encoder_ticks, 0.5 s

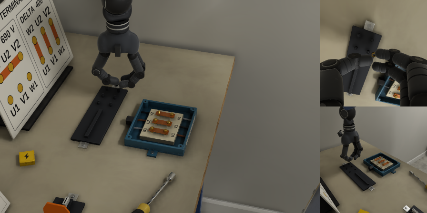R joints 115 28 -130 93 -62 20 -68, 846 -205 857, 0 0 -100, -75 -66 0, 0, tips 0 -13 158, 15 12 161, -15 8 159. Torso joints 592. Base. Camera -25 680 1718, 50 -62 -60, -77 -64 2
3355,2361,573,3104,1346,2275,1270,0,0,-13,158,15,12,161,-15,8,159,592,0,0,2048

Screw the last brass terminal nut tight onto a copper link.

3451,2388,482,3288,1435,2250,663,0,0,-11,157,15,8,159,-15,8,159,591,0,0,2048
